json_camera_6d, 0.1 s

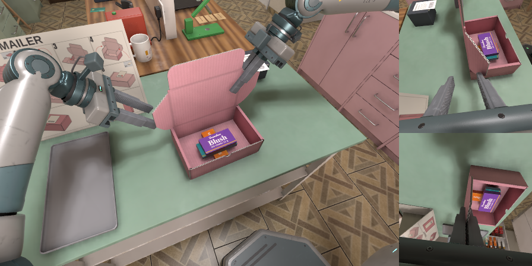R 101 -134 575, -53 66 54, 40 75 -53, 2. L -137 -47 543, 61 22 76, 39 76 -53, 52. Base. Camera 552, 0 -58 -82
{"right": {"position": [0.101, -0.134, 0.575], "rotation": [0.748, 0.069, 0.660, 0.396, 0.752, -0.527], "gripper": 0.002}, "left": {"position": [-0.137, -0.047, 0.543], "rotation": [0.693, -0.615, -0.376, 0.386, 0.757, -0.527], "gripper": 0.052}, "base": [0.000, 0.000, 0.000]}

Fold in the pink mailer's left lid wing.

{"right": {"position": [0.101, -0.135, 0.576], "rotation": [0.752, 0.077, 0.655, 0.383, 0.757, -0.529], "gripper": 0.000}, "left": {"position": [-0.112, -0.043, 0.540], "rotation": [0.691, -0.617, -0.377, 0.385, 0.756, -0.530], "gripper": 0.058}, "base": [0.000, 0.000, 0.000]}
